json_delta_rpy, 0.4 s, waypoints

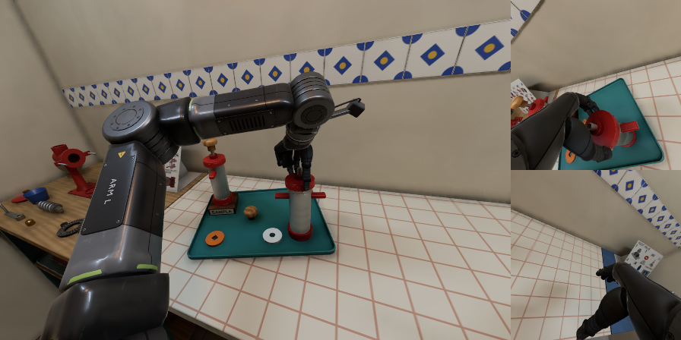R 528 -219 1140, -1 0 -100, 100 0 -1, 96, tips 15 -12 123, 21 106 124, 4 106 125, -13 107 122, -28 104 102. L 498 318 1049, -4 -6 -100, -56 -82 8, 67, tips 15 -1 125, 24 -84 125, 6 -84 125, -10 -43 56, -22 -42 51. Head 47 21. Camera 137 68 1303, 58 68 -46, 72 -69 -11

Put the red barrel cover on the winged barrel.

{"right": {"position": {"x": -0.3, "y": -0.5, "z": 0.1}, "rotation": {"roll": 0.0, "pitch": 0.0, "yaw": 0.1}}, "left": {"position": {"x": -0.1, "y": -1.3, "z": -3.9}, "rotation": {"roll": 3.5, "pitch": -2.4, "yaw": 0.0}, "grip": 0.55, "thumb": {"thumb_x": 2.0, "thumb_y": -40.7, "thumb_z": -4.1}, "index": {"index_x": -2.1, "index_y": 20.9, "index_z": -2.9}, "middle": {"middle_x": -0.6, "middle_y": 19.1, "middle_z": -4.3}, "ring": {"ring_x": -0.1, "ring_y": -0.2, "ring_z": -0.1}, "little": {"little_x": 0.5, "little_y": 0.4, "little_z": 0.4}}, "head": {"pan": -0.4, "tilt": 0.0}}
